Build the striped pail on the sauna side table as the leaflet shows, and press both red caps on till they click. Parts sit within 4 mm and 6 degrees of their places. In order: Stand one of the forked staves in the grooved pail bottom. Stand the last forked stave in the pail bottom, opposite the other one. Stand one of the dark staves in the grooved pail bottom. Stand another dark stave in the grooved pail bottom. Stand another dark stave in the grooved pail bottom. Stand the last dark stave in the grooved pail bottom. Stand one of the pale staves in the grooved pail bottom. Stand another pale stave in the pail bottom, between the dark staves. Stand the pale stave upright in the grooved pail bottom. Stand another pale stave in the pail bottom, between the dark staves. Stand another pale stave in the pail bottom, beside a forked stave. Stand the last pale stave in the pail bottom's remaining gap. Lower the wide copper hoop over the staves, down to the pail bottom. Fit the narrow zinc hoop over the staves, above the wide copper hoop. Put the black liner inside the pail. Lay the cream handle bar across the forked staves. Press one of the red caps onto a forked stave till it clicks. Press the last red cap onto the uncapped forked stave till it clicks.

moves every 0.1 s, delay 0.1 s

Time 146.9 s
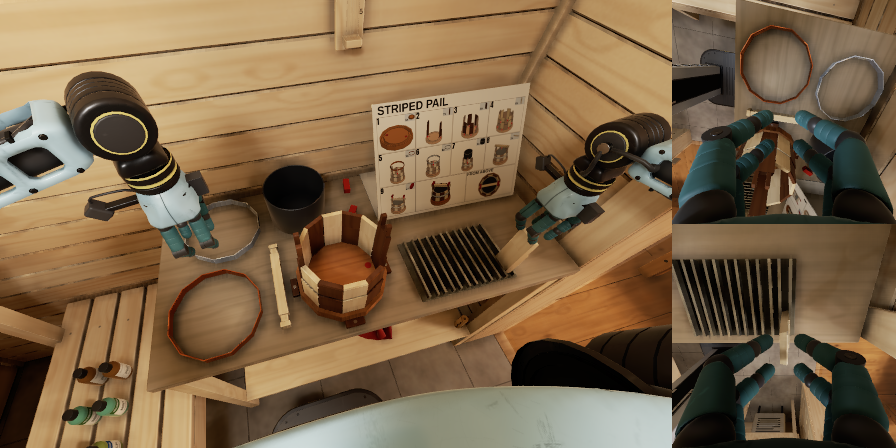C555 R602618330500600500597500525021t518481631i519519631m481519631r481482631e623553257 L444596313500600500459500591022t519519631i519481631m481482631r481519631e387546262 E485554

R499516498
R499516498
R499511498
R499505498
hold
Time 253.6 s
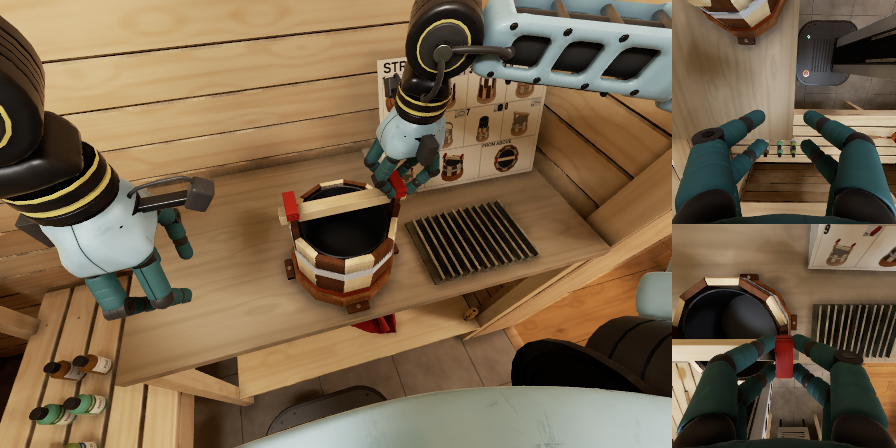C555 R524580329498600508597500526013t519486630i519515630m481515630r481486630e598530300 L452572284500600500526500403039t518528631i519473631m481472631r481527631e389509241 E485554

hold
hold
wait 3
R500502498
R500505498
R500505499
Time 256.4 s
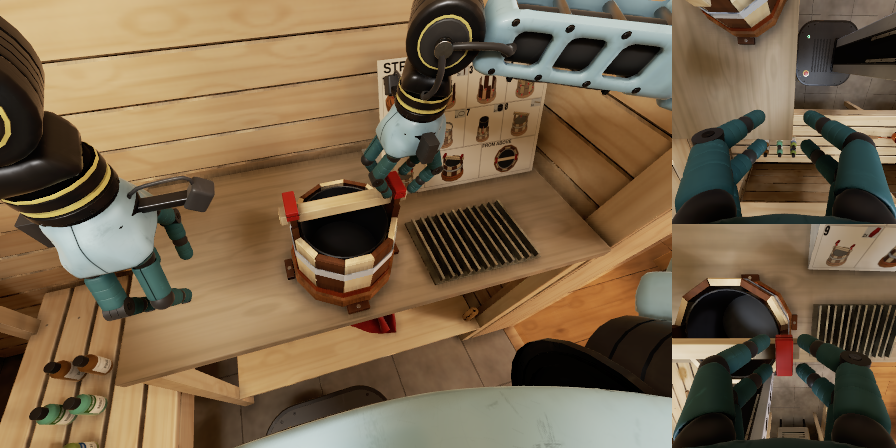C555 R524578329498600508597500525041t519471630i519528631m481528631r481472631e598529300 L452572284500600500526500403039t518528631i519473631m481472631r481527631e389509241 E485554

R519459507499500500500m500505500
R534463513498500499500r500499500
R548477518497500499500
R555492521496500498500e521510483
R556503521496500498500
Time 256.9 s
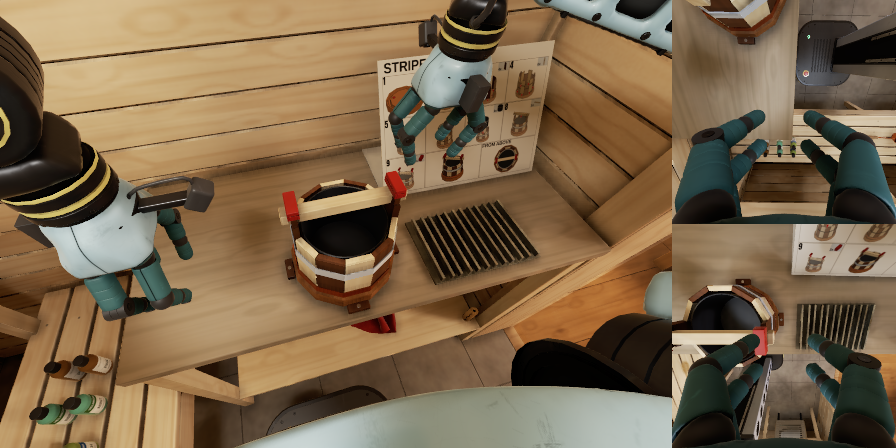C555 R538565335498600505597501526049t519467631i519533631m481533631r481467631e604530295 L452572284500600500526500403039t518528631i519473631m481472631r481527631e389509242 E485554

R554509521496500498500
R550511519497500498500
R545512517497500498500
R532512511
R518512506
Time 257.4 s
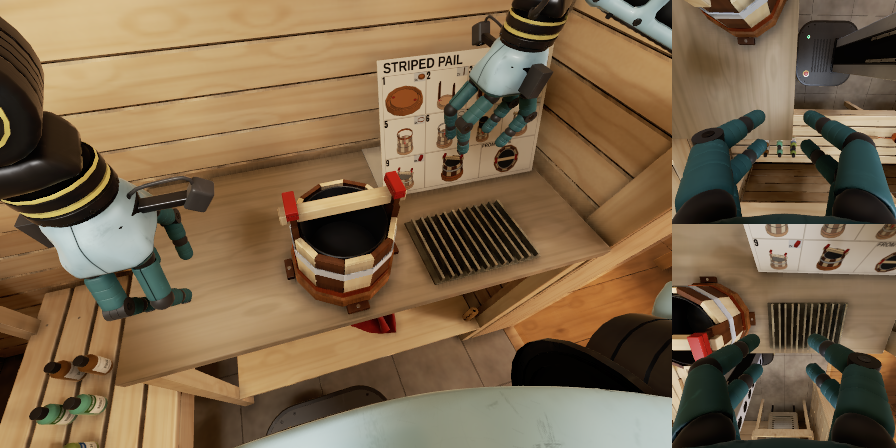C555 R558570342499600500597501526049t519467631i519533631m481533631r481467631e610536289 L452572284500600500526500403039t518528631i519473631m481472631r481527631e389509241 E485554

R507509501
hold
hold
hold
hold
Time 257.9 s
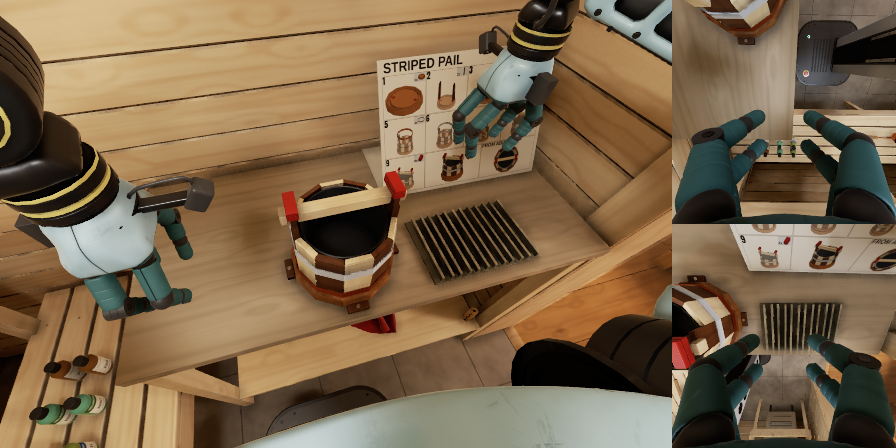C555 R560572343500600500597500526049t519467631i519533631m481533631r481467631e611537289 L452572284500600500526500403039t518528631i519473631m481472631r481527631e389509242 E485554

hold
hold
hold
hold
hold
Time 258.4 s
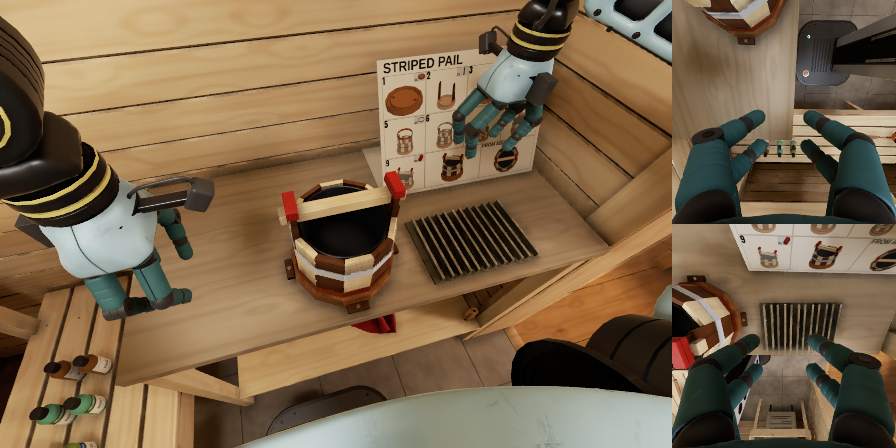C555 R560572343500600500597500526049t519467631i519533631m481533631r481467631e611537289 L452572284500600500526500403039t518528631i519473631m481472631r481527631e389509241 E485554

done
